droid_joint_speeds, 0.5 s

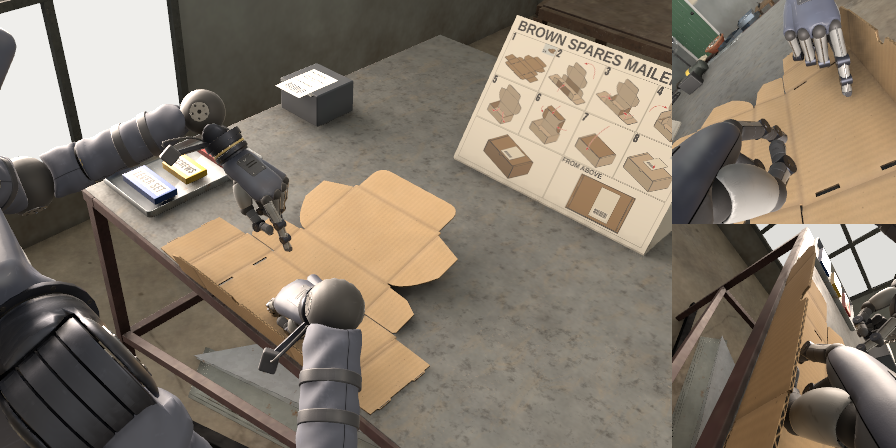R joints 20 29 -29 118 56 -74 -48, 464 -76 730, 35 7 -93, 6 99 10, 0, tips 32 78 94, 26 113 120, 5 40 64, -10 38 58, -22 38 54. L joints 43 33 -35 91 82 -78 -46, 546 119 770, 3 -14 -99, -17 97 -15, 0, tips 33 -78 94, 29 -108 122, 6 -40 64, -10 -37 59, -22 -38 54. Torso joints 547. Base. Camera -80 -682 1565, 56 56 -61, 72 -70 1

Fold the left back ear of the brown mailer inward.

[0.00, 0.00, 0.00, 0.00, 0.00, 0.00, 0.00, 1.00, 0.000, 0.000, 0.000, 0.006, -0.007, 0.001, 0.000, 0.000, 0.000, 0.000, 0.000, 0.000, 0.000, 0.000, 0.000, -0.10, 0.19, 0.33, -0.33, 0.25, 0.13, -0.30, 1.00, 0.000, 0.000, 0.000, 0.000, 0.000, 0.000, 0.000, 0.000, 0.000, 0.000, 0.000, 0.000, 0.000, 0.000, 0.000, 0.000, 0.000, 0.000, 0.000]
